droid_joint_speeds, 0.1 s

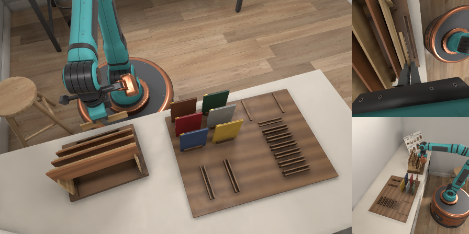R joints 22 -14 111 0 82 -104, 484 -171 154, 1 0 -100, -99 15 -1, 5. Base. Camera 998 -154 930, -45 23 -86, 47 88 -1

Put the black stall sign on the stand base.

[0.22, 0.07, 0.30, 0.00, -0.37, -0.22, 1.00, 0.000, 0.000, 0.00]
